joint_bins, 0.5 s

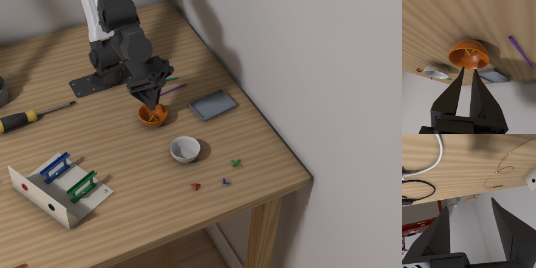R joints -26 -20 127 47 53 -39, 320 -339 120, 58 39 -72, -41 90 15, 75. L joints -1 -38 148 43 112 35, 245 342 53, 42 37 -83, -66 75 1, 17. Camera 1315 -100 1167, -61 33 -73, 46 89 2

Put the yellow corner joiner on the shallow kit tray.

128 128 128 128 128 128 255 128 139 143 103 127 128 58
